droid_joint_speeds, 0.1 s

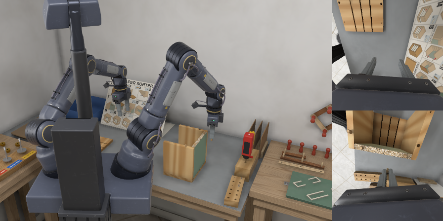R joints 44 7 -5 109 -16 49 -121, 269 -499 208, -1 0 -100, 99 -16 -1, 6. L joints -39 63 -25 62 9 67 85, 551 -51 192, -4 -7 -100, 90 -44 0, 64. Torso joints 581. Base. Camera -1152 -314 1019, 90 2 -43, 2 -100 0

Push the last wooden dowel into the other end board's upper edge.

[-0.54, 0.07, 0.24, -0.40, -0.16, 0.53, 1.33, 1.00, 0.65, -0.28, 0.55, 0.36, -0.20, -0.20, -1.98, 0.18, 0.000, 0.000, 0.000, 0.00]
